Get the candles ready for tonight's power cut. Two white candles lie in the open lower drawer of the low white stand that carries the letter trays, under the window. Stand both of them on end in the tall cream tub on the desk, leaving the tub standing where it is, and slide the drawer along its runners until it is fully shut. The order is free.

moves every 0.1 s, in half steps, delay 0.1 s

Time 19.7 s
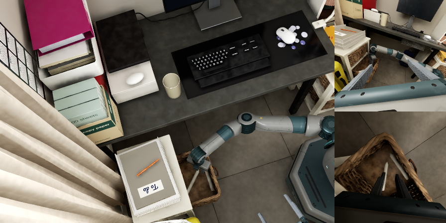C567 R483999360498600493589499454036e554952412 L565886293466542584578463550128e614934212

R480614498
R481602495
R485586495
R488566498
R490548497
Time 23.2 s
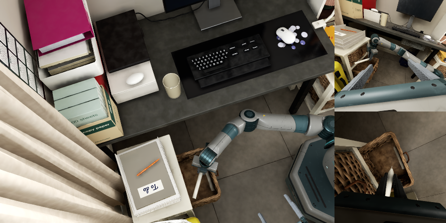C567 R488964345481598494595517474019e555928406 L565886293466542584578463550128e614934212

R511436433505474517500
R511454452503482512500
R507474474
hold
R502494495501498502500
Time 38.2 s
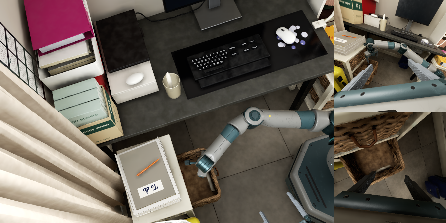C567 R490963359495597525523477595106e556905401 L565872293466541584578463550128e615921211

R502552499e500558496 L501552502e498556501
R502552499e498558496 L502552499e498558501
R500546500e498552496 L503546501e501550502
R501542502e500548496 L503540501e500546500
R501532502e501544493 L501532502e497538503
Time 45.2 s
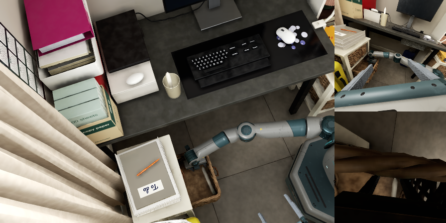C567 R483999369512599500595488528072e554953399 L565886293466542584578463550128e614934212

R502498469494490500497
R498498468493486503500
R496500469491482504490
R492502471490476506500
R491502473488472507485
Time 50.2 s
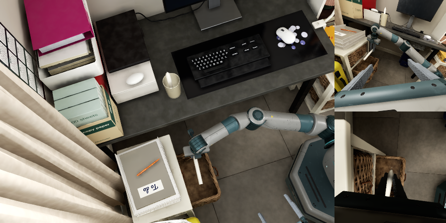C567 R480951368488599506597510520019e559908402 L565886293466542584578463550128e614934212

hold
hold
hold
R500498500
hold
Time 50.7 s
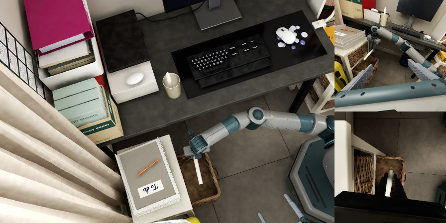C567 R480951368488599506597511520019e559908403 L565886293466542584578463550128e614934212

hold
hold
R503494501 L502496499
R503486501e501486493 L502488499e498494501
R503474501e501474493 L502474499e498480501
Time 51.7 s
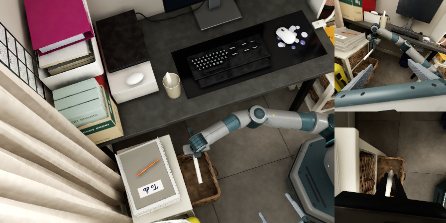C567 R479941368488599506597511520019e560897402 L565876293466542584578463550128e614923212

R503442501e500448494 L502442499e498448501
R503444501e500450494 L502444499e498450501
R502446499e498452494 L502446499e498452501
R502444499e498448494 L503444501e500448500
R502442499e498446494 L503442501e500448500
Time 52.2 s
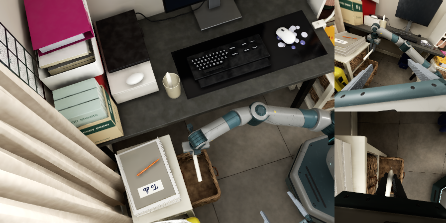C567 R479930368488599506597511520019e560886402 L565865293466542584578463550128e614912212

R503438501e499444492 L503438501e500444500
R503442501e499448492 L501442502e498446501
R503446501e498452494 L501446502e500452500
R502446499e498452494 L500446500e498452501
R502442499e498448494 L502444499e498448501
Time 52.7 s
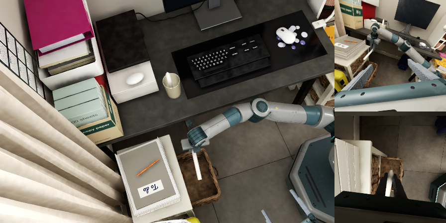C567 R479919368488599506597511520019e560875402 L565854293466542584578463550128e614901212

R503440501e497444493 L502440499e500446500
R503440501e499446492 L503442501e500446500
R503448501e498450494 L503448501e500452500
R503458501e496458500 L503458501e499462498
R503474501e494474500
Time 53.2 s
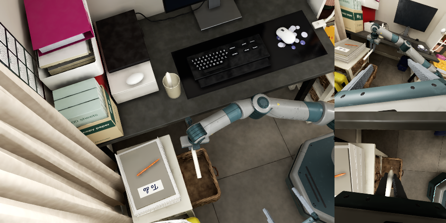C567 R479908368488599506597511520019e560864402 L565843293466542584578463550128e614890212

Re496488500
hold
hold
L503494501
hold
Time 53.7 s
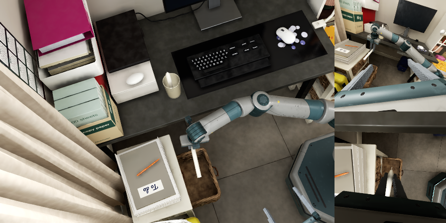C567 R479906368488599506597511520019e560862403 L565841293466542584578463550128e614889212

hold
R499484507503500503500
R495466515509498507500
R489436532519496514500
R485408547528494521500
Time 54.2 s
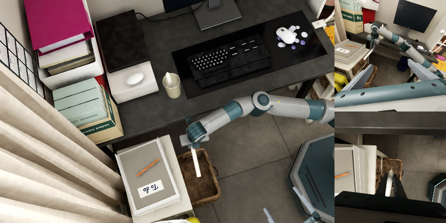C567 R479903369486599509597512521019e560860402 L565841293466542584578463550128e614889212

R481384560535492527500
R481372564540492529500
R480364568542490528500
R483362570544490528500
R484358573544490528500
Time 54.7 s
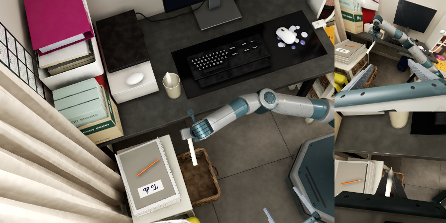C567 R475881381468590531592522531019e566848400 L565841293466542584578463550128e614889212

R484356573544490528500
R487352574544488528500
R487352574545488525500
R488352576545488525500
R488354576544488523500
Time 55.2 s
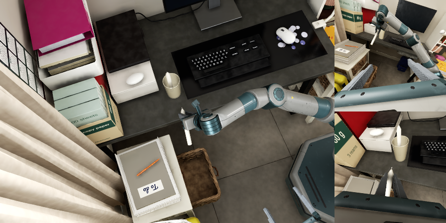C567 R471853396451570552585526545019e572838402 L565841293466542584578463550128e614889212

R489354578544486523500
R489356580545486521500
R488360583547484520500
R486366588546484518500
R480380594547484515500
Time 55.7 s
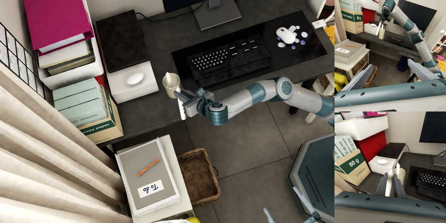C567 R469824411437544564576521561019e578831408 L565841293466542584578463550128e614889212

R477398598547484513500
R471428598545484510500
R468458591542486507500
R472482574531490502500e507512555
R479498554522492500500
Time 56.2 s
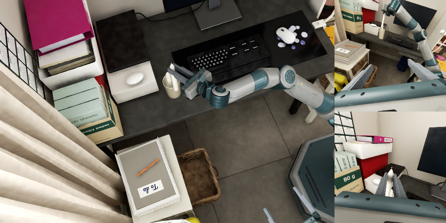C567 R463808430428519567568506573019e582830421 L565840293466542584578463550128e614889212

R489500531513496499500
hold
hold
hold
hold
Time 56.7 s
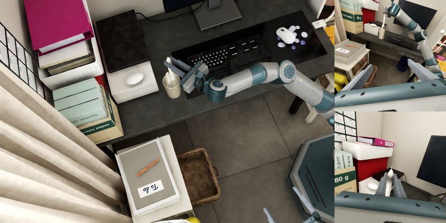C567 R461809435426514566567500575019e582831424 L565841293466542584578463550128e614889212

R503504501
R501514502
R498534501
R498554501e485532532
R498574501
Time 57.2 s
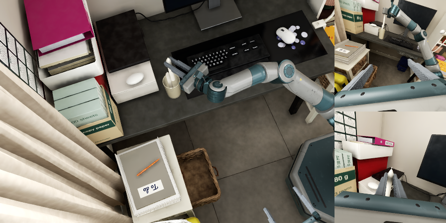C567 R460812436426514566567500574019e582832427 L565840293466542584578463550128e614889212

R501588502
R501598502
R503600501
R503602501
R504600498
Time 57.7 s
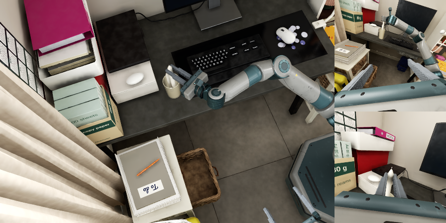C567 R460830436426514566567500575019e580840437 L565841293466542584578463550128e614889212

R504590498
R504576498
R502558499e493520509
R502540499
R502524499
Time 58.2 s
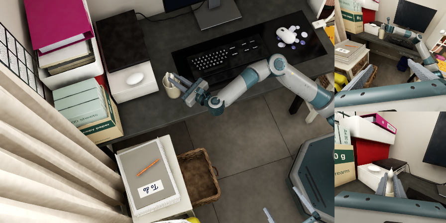C567 R460847436426514566567500575019e578845441 L565841293466542584578463550128e614889212

R503514501
hold
hold
hold
R500504500500500500513
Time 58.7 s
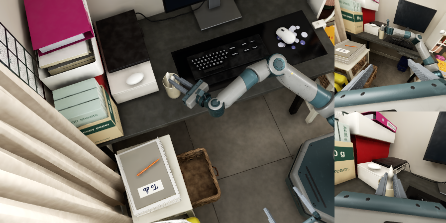C567 R460849436426514566567500574019e578846442 L565840293466542584578463550128e614889212

hold
hold
hold
R506496498
R510496494
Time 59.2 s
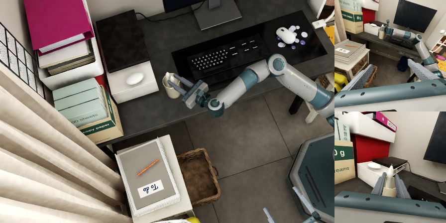C567 R460850436426514566567500574032e578846442 L565841293466542584578463550128e614889212

R520494485
R535488470
R553484455
R569490435498498496500
R579504418495496493494e514474492
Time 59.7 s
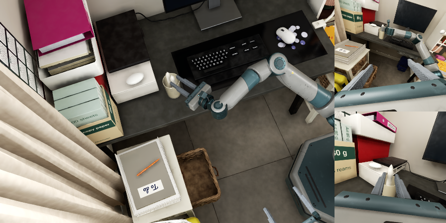C567 R466848431426514566566500575032e580844442 L565841293466542584578463550128e614889212

R578536406490492487500e507482491
R573564399487488484495e500490489
R567592399484488481500e490504487
R560608402483488479495e482512483
R555616402484490476500e476520477
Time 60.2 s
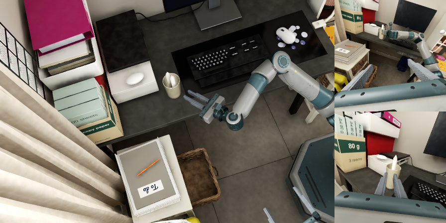C567 R480858412423525559561500579016e581842441 L565841293466542584578463550128e614889212

R552620405485490478495e471522471 L502498499
R550622406485492478500
R549624409487492479497
R547624409488494481500
R546624412491494482500e460534449
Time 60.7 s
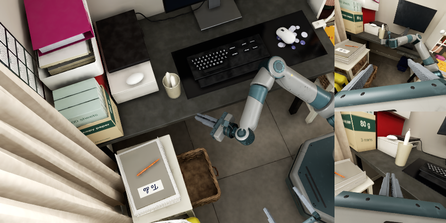C567 R489883393424541551556500583006e574847435 L565841293466542584578463550128e614889212

R547624414491496484500e460534445
R545624415491496484493e459538441
R546624417492496486500e457544437
R545626419495496487500e457550436
R544628422495496489500e458556433
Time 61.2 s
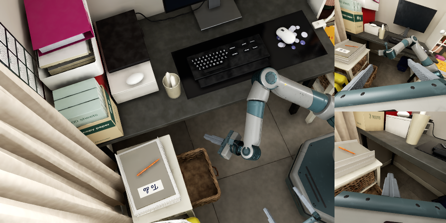C567 R498908376428551546553499585000e566854424 L565841293466542584578463550128e614889212

R543628424496496491500e459562430
R544630428496494491500e462564429
R543630431497494493500e465568430
R543634435497494493500e468572431
R542636440497492493500
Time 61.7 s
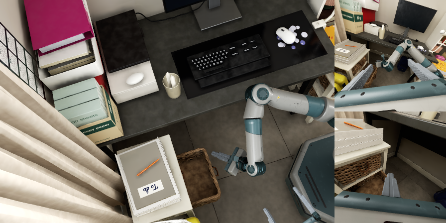C567 R506934361430557543551498586000e559866410 L565841293466542584578463550128e614889212

R540638445497490493500
R540638449498488494500
R538642456497488493500e480590452
R539646463495486493500e484590461
R537646474493484492500e488590481
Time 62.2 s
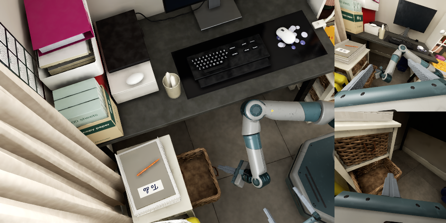C567 R514962350429560537545497589000e554883400 L565841293466542584578463550128e614889212

R536648483490482491500e491592495
R533646491490482491500e494594502
R526642494492484490500e498592505
R511632495e500588500
R491616495e503580490
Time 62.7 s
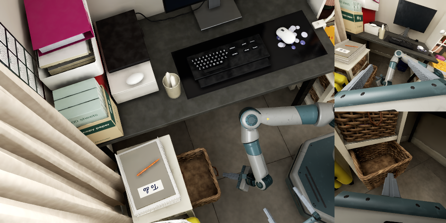C567 R520991347430566526534499594000e553901399 L565841293466542584578463550128e614889212

R465586488e503558481
R443554482
R429524479
R422510478
R414500475
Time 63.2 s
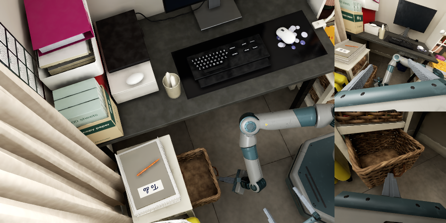C567 R513999345430567525533499594000e554909396 L565841293466542584578463550128e614889212

R404498472e502506473
R393498470e503508464
R385496467e505512453
R378496465e507518449
R378494465499498503500
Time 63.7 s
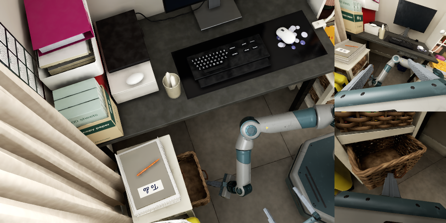C567 R491999339431567525533499594000e554911388 L565841293466542584578463550128e614889212

R385494467497498503500
R395494469
R407494473
R421496476499498503500
R439496482
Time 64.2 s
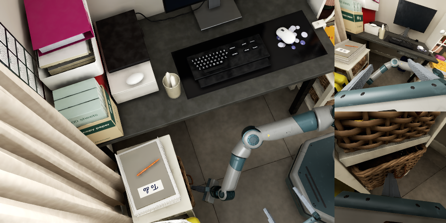C567 R469999332430568524533500594000e557917377 L565841293466542584578463550128e614889212

R455496486
R471496492
R483496494
R486496497
hold
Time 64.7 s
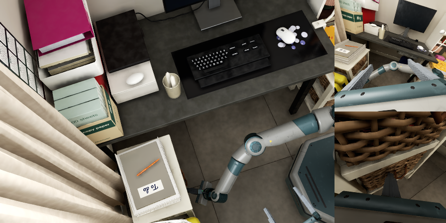C567 R463999331431568525533500594000e559920372 L565840293466542584578463550128e614889212

hold
hold
R494496500499498503500
R503492501
R517488506
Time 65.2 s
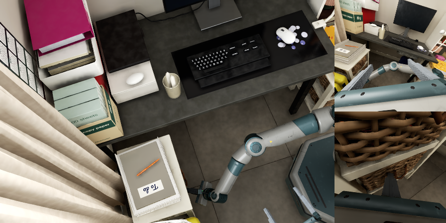C567 R463999331431568525533500594000e558920372 L565841293466541584578463550128e614889212

R535482512499498503514
R557474518e481456549
R576468517499498503528
R591466528500500500500
R596462530500500500522 L501500502
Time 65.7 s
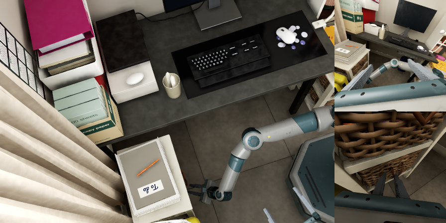C567 R472999333429567524532501595040e555911382 L565841293466541584578463550128e614889212

R592460530
R582462527500502500508
R565470521e495470526
R547480515
R528486510
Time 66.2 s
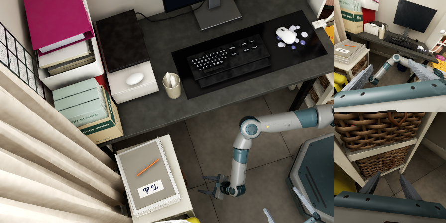C567 R488995337429566524532501595070e553903391 L565841293466541584578463550128e614889212

hold
hold
hold
hold
hold
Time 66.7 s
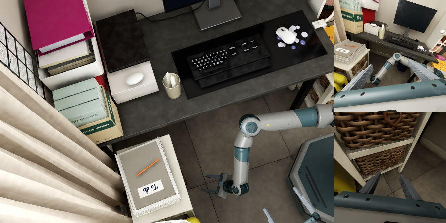C567 R490994338429567524533501594070e553902392 L565841293466542584578463550128e614889212

hold
R500498500
hold
hold
hold
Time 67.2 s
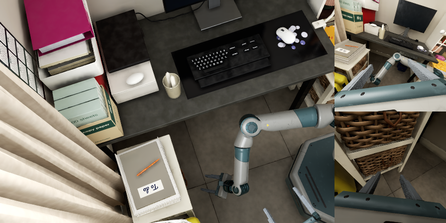C567 R490994338430567524533501594070e553902392 L565841293466542584578463550128e614889212

R500498500
hold
hold
hold
hold
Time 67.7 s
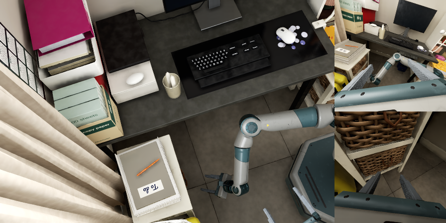C567 R490994338430567524533501594070e553902392 L565841293466542584578463550128e614889212

hold
hold
hold
hold
hold
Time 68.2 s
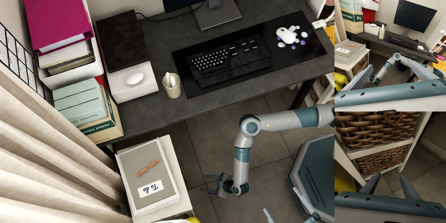C567 R490994338430567524533501594070e553902392 L565841293466542584578463550128e614889212

hold
hold
hold
hold
hold
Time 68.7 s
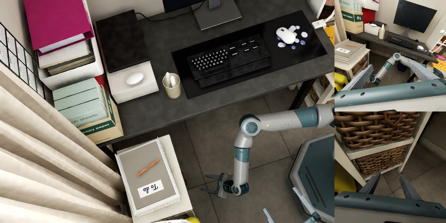C567 R490994338430567524533501594070e553902392 L565841293466542584578463550128e614889212

done
